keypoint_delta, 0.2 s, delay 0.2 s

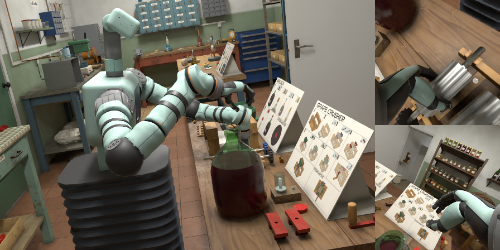R 125 287 1138, 29 86 42, 92 -37 12, 26, tips 13 20 105, 20 59 105, 5 58 106. L 141 618 1518, -4 79 61, -5 -62 79, 53, tips 13 -7 105, 20 -73 105, 5 -73 105. Base. Camera 1409, -4 27 96, 99 15 0

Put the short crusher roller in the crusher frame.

R500500500t500500500 L500497500501513485499488517t503461489i499522497m499522495 B500500500
